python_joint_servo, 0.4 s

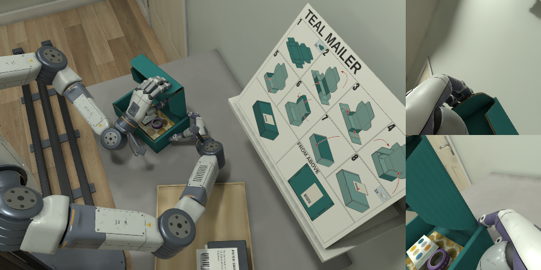R joints 51 34 -73 64 138 -39 -19, 601 -62 53, -33 80 -50, 93 38 0, 96, tips 15 -12 123, 24 106 124, 7 106 125, -10 40 67, -21 39 60. L joints 61 14 -107 93 -55 -100 108, 593 -17 201, 98 4 -20, -20 -1 -98, 54, tips 15 -12 124, 21 -81 126, 4 -82 125, -13 -83 122, -28 -78 110. Torso joints 746. Base. Camera 170 -659 1096, 37 41 -83, 74 -67 0
right.servo_j([0.894, 0.593, -1.269, 1.125, 2.413, -0.675, -0.338])
right.gripper.move(0.096)
right.move_thumb(0.015, -0.012, 0.123)
right.move_index(0.024, 0.106, 0.124)
right.move_middle(0.007, 0.106, 0.125)
right.move_ring(-0.010, 0.040, 0.067)
right.move_little(-0.021, 0.039, 0.060)
left.servo_j([1.056, 0.236, -1.864, 1.615, -0.966, -1.740, 1.881])
left.gripper.move(0.054)
left.move_thumb(0.015, -0.012, 0.124)
left.move_index(0.021, -0.081, 0.126)
left.move_middle(0.004, -0.082, 0.125)
left.move_ring(-0.013, -0.083, 0.122)
left.move_little(-0.028, -0.078, 0.110)
torso.move(0.746)
base.move(0.000, 0.000, 0.000)

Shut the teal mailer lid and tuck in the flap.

right.servo_j([0.915, 0.590, -1.290, 1.114, 2.408, -0.695, -0.301])
right.move_index(0.024, 0.103, 0.125)
right.move_middle(0.007, 0.107, 0.125)
right.move_ring(-0.011, 0.040, 0.067)
left.servo_j([1.041, 0.236, -1.869, 1.623, -0.976, -1.753, 1.878])
left.gripper.move(0.053)
left.move_index(0.021, -0.078, 0.125)
left.move_middle(0.005, -0.081, 0.125)
left.move_ring(-0.013, -0.082, 0.122)
left.move_little(-0.026, -0.080, 0.110)
